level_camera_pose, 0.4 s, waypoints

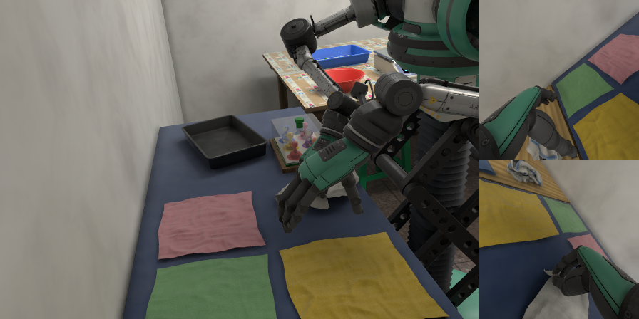R 148 548 882, 0 100 -1, -75 -1 -66, 0, tips 16 42 123, 22 56 126, 4 53 125, -13 49 122, -27 51 109. L 90 384 553, -1 100 1, 100 1 7, 96, tips 15 12 123, 21 -104 125, 4 -107 125, -13 -107 122, -28 -103 103. Base. Camera 608, -5 44 90, 99 11 0
R537637471500600499425499434000t500500500i500500500m500500500r500500500l500500500 L523596388499600501600501507096t500500500i500500500m500500500r500500500l500500500 B500500500

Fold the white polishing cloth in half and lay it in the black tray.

R534621469500600499425499434000t500506498i498493498m500498499l500501500 L523596388499600502600500507096t500499500i500498499 B500501500
